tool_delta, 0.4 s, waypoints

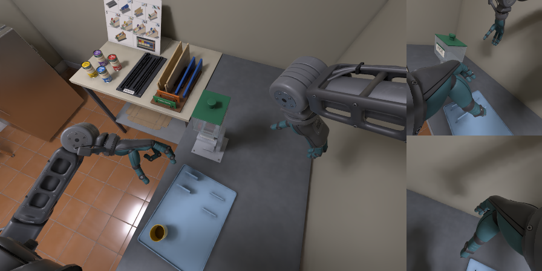R 255 432 213, -5 98 18, 87 13 -47, 96, tips 15 -12 123, 21 106 124, 4 106 125, -13 107 122. L -133 506 139, 52 60 -61, -76 1 -64, 80, tips 15 1 124, 23 -94 125, 6 -94 126, -10 -40 66. Base. Head 22 63. Camera 804, 0 89 45, 100 0 0

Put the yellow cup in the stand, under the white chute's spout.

R500500500500500500500 L430602592517505486499t499500500i500500500m500500500r500500499 B500500500 E499500
